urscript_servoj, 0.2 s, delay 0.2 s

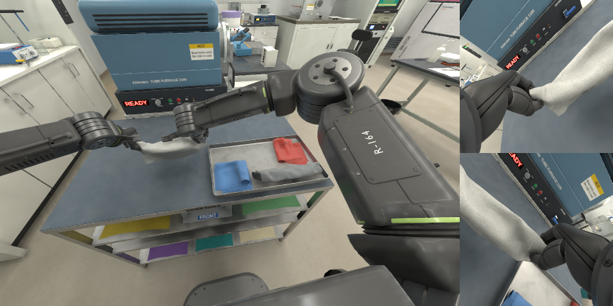R joints 110 9 -116 92 63 -68 89, 581 18 119, 10 -12 -99, 99 3 10, 0, tips 13 36 101, 17 49 104, 3 50 105, -10 47 103, -23 49 92. L joints 105 55 -111 108 56 -57 67, 586 235 117, 10 0 -100, -100 -2 -10, 0, tips 13 -36 102, 18 -49 105, 4 -47 104, -11 -44 102, -23 -45 92. Torso joints 614. Base. Camera 133 -13 505, 68 -13 -72, -19 -98 0
servoj([1.9124, 0.1642, -2.0163, 1.6066, 1.1020, -1.1935, 1.5512]) # right
rq_move(254) # right
set_thumb([0.013, 0.036, 0.101]) # right
set_index([0.017, 0.049, 0.104]) # right
set_middle([0.003, 0.050, 0.105]) # right
set_ring([-0.010, 0.047, 0.103]) # right
set_little([-0.023, 0.049, 0.092]) # right
servoj([1.8400, 0.9602, -1.9416, 1.8789, 0.9835, -0.9874, 1.1689]) # left
rq_move(255) # left
set_thumb([0.013, -0.036, 0.102]) # left
set_index([0.018, -0.049, 0.105]) # left
set_middle([0.004, -0.047, 0.104]) # left
set_ring([-0.011, -0.044, 0.102]) # left
set_little([-0.023, -0.045, 0.092]) # left
set_torso([0.614])
set_base([0.000, 0.000, 0.0000])

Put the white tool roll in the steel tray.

servoj([1.9469, 0.3112, -2.0758, 1.7198, 1.0197, -1.1403, 1.5626]) # right
rq_move(255) # right
set_thumb([0.014, 0.040, 0.100]) # right
set_index([0.017, 0.045, 0.103]) # right
set_middle([0.003, 0.049, 0.104]) # right
set_ring([-0.011, 0.047, 0.103]) # right
set_little([-0.023, 0.048, 0.092]) # right
servoj([1.8128, 0.8147, -1.9190, 1.8701, 0.9001, -1.0500, 1.3244]) # left
set_thumb([0.014, -0.041, 0.101]) # left
set_index([0.017, -0.043, 0.103]) # left
set_middle([0.004, -0.046, 0.103]) # left
set_ring([-0.011, -0.045, 0.102]) # left
